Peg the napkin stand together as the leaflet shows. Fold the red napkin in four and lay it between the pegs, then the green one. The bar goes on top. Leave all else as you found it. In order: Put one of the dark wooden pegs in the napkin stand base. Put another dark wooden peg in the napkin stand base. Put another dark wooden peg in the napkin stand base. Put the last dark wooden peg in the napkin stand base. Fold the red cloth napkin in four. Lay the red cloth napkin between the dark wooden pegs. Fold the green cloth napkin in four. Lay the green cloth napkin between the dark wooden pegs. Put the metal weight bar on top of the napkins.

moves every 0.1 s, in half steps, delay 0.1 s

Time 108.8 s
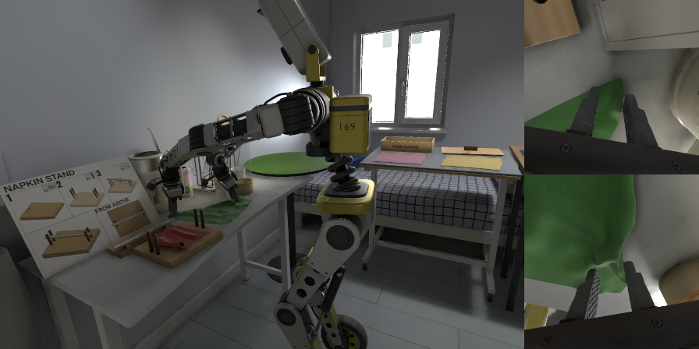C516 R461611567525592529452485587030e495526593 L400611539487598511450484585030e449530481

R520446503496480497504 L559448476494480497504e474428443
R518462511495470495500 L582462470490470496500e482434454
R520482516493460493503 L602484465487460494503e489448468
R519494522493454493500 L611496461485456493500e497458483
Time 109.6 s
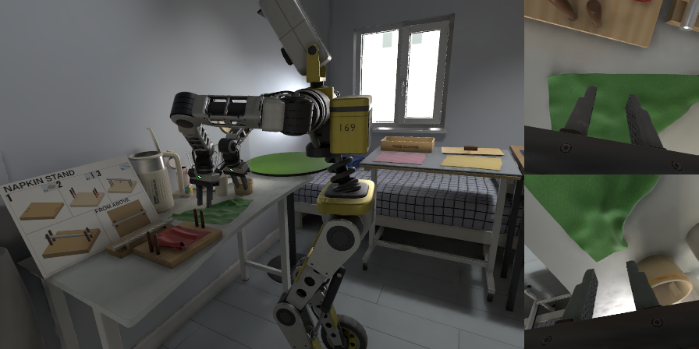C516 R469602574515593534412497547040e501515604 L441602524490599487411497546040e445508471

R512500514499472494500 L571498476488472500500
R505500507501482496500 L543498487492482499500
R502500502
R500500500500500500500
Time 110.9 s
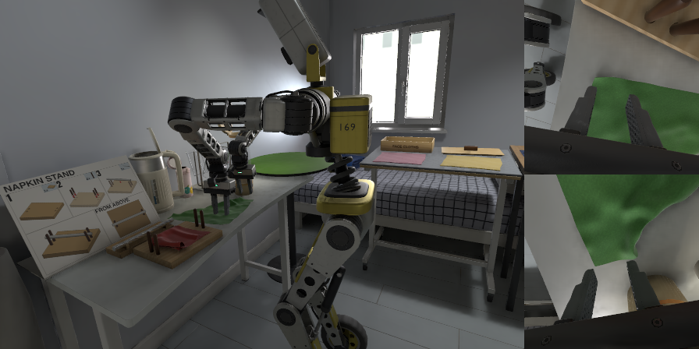C516 R473612576506598518404501528037e509520612 L452613520499600497408500539037e444517463

R502534498 L500536500
R502518502 L500518500
L500504500502500500497
R500500500500500500497
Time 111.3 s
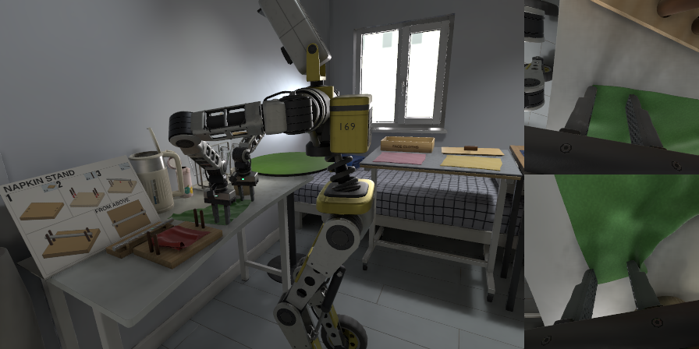C516 R473618576504599515404500527037e510524613 L452619520500600500408500540037e444522462

R500500500500500500508
hold
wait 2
R500502500
R500504500 L500504498498500500503
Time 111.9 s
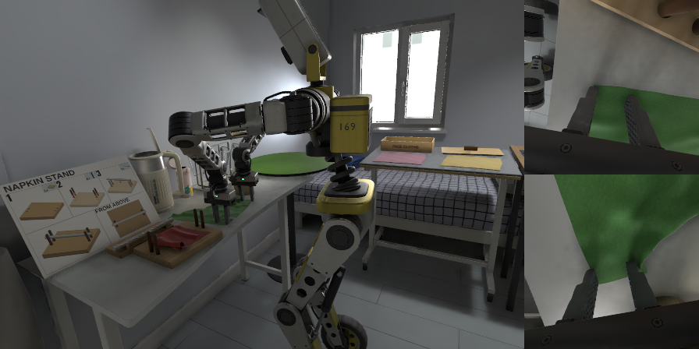C516 R473618576504599515404500527035e510524613 L452619520500600501408500540034e444522461

hold
R500504502500500500492 L500506498500498500492
hold
R500506500 L500506498500500500492
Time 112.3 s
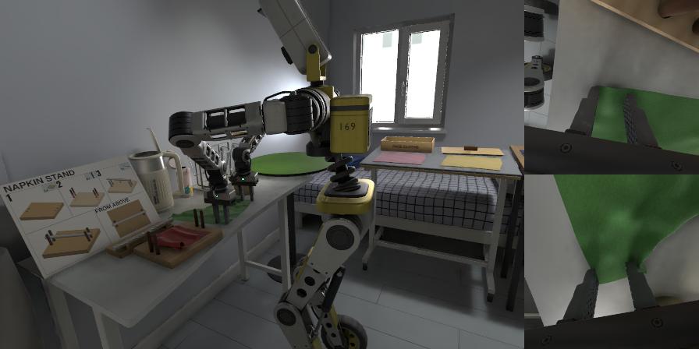C516 R473618576504599515404500527027e510524613 L452619520500600501408499539029e444522461

R500506500500500500492
L500504500498500500492
R500504502500500498492
L500506500500500500494
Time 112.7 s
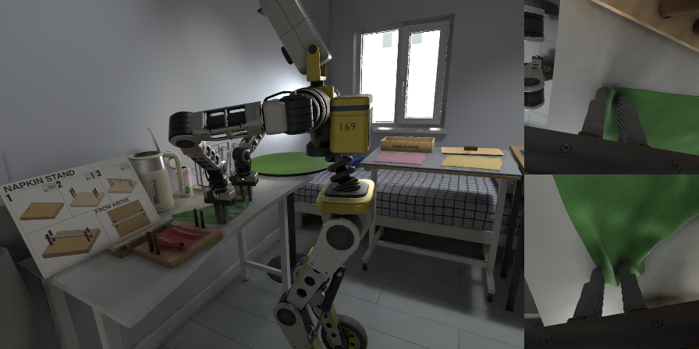C516 R473618576504599514404500527012e510524613 L452619520500600500408500540015e444522462

R500506502502500500495
L500506498500500500497
R502504500500500500497 L500504498
L500504498498500500497
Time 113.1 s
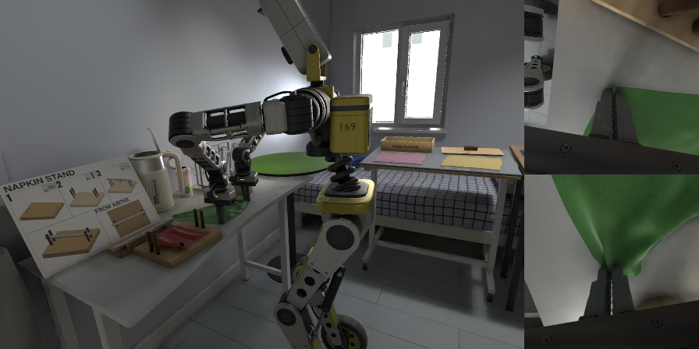C516 R473618576504599515404500527002e510524613 L452619520499600501408499540002e444522461

R502506500 L500506498
hold
L500504498
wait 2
R507484493500504500500 L501482492496500501500
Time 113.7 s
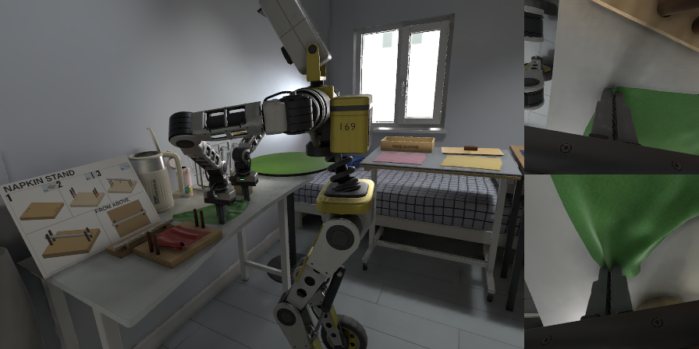C516 R473618576504599515404500527002e510524613 L452619520499600500408499540002e444522462

R515458486498508500500 L505456485489502504500
R520424477498514500500 L506422479484504507500
R528404470498518500500 L507402473480506509500
R530394467500518500500 L505392470476506508500e506420503
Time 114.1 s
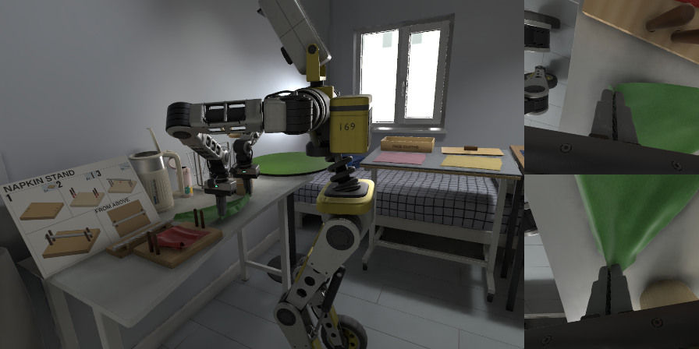C516 R477604571505599513407500536002e512516616 L453604515494599490409499543002e443511461

R530394467500516498500 L507392471478506508500e510422502
R528394466498516498500 L509392469483506507500e513426486
R527394462498514498500 L508394467487506504500e515432472
R525394462500510498500 L510394467494508501500e519436461
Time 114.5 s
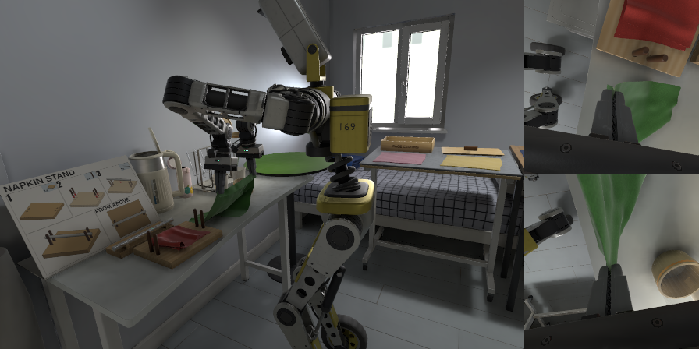C516 R483580563507599512412500547002e514504616 L454580509488597478412500547002e446495458

R523396461500508498500 L510394467498508500500e521442449
R523396459500506500500 L510396467498506500500e524448445
R523400461500506500500 L509400469498506500500e527454450
R517420471500506498500 L508420477500506500500e523464459
